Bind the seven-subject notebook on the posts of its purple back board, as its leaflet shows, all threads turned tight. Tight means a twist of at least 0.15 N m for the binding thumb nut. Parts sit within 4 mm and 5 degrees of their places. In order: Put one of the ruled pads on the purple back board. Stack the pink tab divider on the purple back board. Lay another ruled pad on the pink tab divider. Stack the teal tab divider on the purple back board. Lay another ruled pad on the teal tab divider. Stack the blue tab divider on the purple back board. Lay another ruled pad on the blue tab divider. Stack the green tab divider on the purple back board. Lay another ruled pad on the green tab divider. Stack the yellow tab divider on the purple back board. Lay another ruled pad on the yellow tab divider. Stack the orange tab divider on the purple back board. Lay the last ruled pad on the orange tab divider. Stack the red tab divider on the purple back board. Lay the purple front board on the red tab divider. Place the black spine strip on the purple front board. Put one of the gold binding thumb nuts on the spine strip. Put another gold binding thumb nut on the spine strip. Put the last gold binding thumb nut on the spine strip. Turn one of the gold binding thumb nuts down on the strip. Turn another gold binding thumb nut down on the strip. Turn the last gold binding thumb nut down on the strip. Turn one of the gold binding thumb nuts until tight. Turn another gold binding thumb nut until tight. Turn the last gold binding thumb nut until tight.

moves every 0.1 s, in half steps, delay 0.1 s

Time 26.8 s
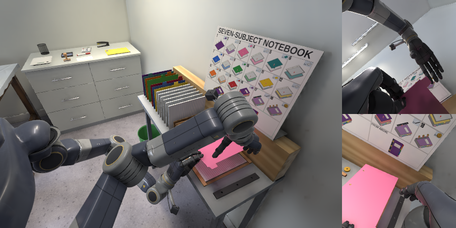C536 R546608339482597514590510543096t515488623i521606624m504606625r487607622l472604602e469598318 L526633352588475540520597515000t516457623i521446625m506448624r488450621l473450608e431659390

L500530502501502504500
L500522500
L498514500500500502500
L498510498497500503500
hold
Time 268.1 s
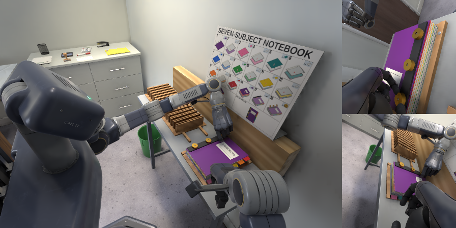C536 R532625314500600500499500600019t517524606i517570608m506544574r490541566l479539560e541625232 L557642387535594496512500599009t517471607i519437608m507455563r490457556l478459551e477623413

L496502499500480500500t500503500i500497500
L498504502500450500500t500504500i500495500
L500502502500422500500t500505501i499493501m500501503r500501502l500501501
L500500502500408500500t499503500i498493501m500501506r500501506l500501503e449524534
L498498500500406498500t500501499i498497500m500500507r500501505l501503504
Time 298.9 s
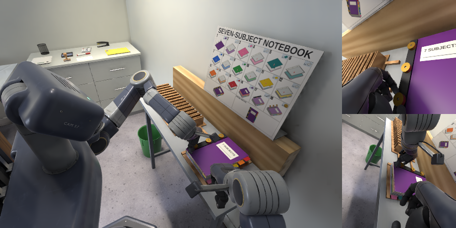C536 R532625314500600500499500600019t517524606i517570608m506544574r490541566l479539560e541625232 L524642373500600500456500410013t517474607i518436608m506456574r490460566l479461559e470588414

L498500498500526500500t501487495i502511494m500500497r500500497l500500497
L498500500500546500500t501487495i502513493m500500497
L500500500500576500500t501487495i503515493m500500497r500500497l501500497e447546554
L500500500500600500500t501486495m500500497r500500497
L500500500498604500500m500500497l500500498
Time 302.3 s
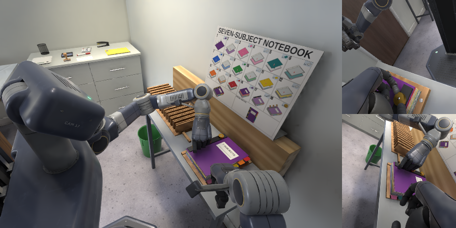C536 R532625314500600500499500600019t517524606i517570608m506544574r490541566l479539560e541625232 L525642372500600500513500599010t519471607i519437609m506455562r490458556l478458551e466619422

L495502503500446500500t500504501i500496500
L497500503500414500500t499505500i499493500m500501503r500501502l500501501e430506537
L497500503500402498500i499493500m500501507r501503503l501502505
L498500502500400498500t499501499i498496499m500502507r500501506l500501504e430482529
L498498502498400500500t499499499i498500499m500501507r500501504l501502504
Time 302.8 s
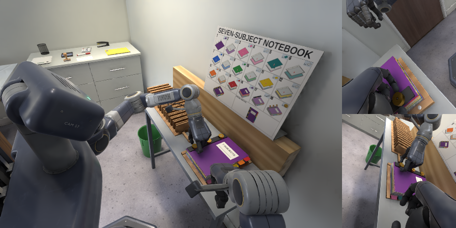C536 R532625314500600500499500600019t517524606i517570608m506544574r490541566l479539560e541626232 L525643373500600501457499590019t518477607i519430608m506456566r490459558l478460552e453620429

L498498502498402500500i499501500m500500505r500500503l500501504e454450514
L498498500500404498500r500500502l501501504
L496500499500406498500m500499502r500500502
L496500499498406500500r500500502e527456488
L496500499498404500500r500500502
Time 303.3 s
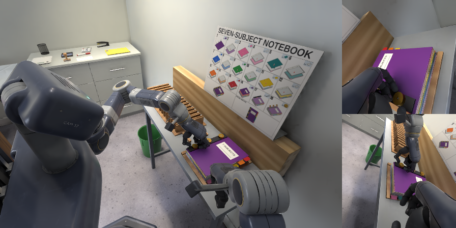C536 R532625314500600500499500600019t517524606i517570608m506544574r490541566l479539560e541625232 L524643373500600501401500510018t517476606i517430607m506456574r490460564l479461559e445604431

L498500500500402500500i499500500r500500502
L498500500500398500500
L498500500500396500500e590452438
L496500499500398502500e583454431
L496498499502426502500
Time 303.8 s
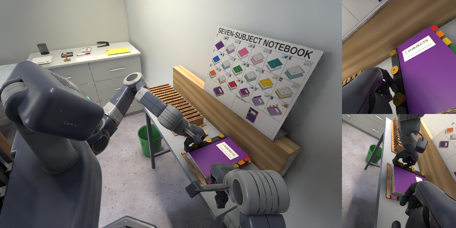C536 R532625314500600500499500600019t517524606i517570608m506544574r490541566l479539560e541625232 L524643373501600500427500431018t517476606i517430607m506456574r490460566l479461559e462592421

L496498499502466500500
hold
hold
L498500500i500501500
Lt500495500i500505500
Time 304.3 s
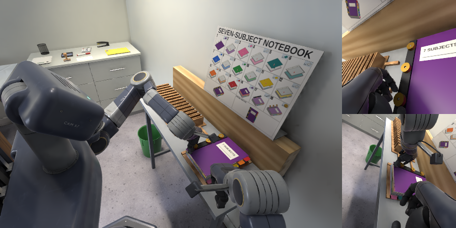C536 R532625314500600500499500600019t517524606i517570608m506544574r490541566l479539560e541625232 L524642373500600501455501411018t517476606i517430607m506456574r490460566l479461559e470589414

L498500500500502500500
L498500500500504500500i500505500
Lt500501500i500505500
L498498502500504500500t500503500i501505500
L498500502500512500500t500500499i500502499
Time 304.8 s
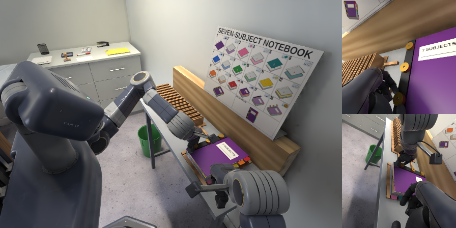C536 R532625314500600500499500600019t517524606i517570608m506544574r490541566l479539560e541625232 L524643373500600501453501412011t517472606i518436608m506456574r490460566l479461559e470589415

L498500500500528500500t500493498i501506497m500500498r500499498l500499499e478500517
L498500500498546500500t501487496i502510494m500500497r500500497l500500497e464516531
L500500500498574502500m500500497l501500497e445548553
L500500500500598502500t501489496i502513494m500500497r500500497l501500497
L500500500500604498500t502487494i503514493m500500497r500500497
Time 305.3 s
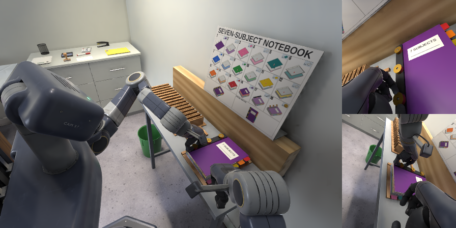C536 R532625314500600500499500600019t517524606i517570608m506544574r490541566l479539560e541626232 L524643373499600500418499443010t517471606i518437607m507456571r490460563l479461556e457597425

L500500500500600498500t502486494i503515493m500500497l500500498
L498500500500596500500i503515492m500500497r500500497l500500498
Re500500500 L498500498498594500500m500500497l500500498e464564514
L498500498498594500500
L498500498500596500500m500500497r500499498l500499498
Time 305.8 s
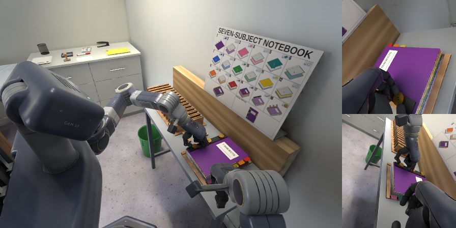C536 R532625314500600500499500600019t517524606i517570608m506544574r490541566l479539560e541625232 L525642373500600500405500533009t517471607i518437608m507456566r490460559l479461553e444615432

L498500498500598500500
L497500497500604500500e554530479
L497500497500610500500m500499498r499499499l500499499e568506472
L497500497500612500500e575488466
L495500497500604498500
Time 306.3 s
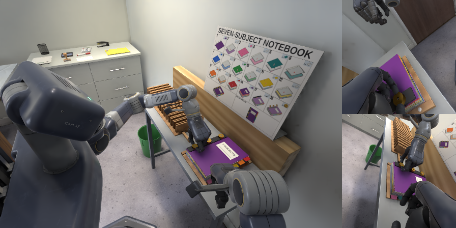C536 R532625314500600500499500600019t517524606i517570608m506544574r490541566l479539560e541625232 L525642373500600500465500594009t517471607i518437608m507456563r490459557l479459551e455621428

L494500499500564498500r500498499l500499500
L496500499500522500500
hold
hold
L498498500500500500500
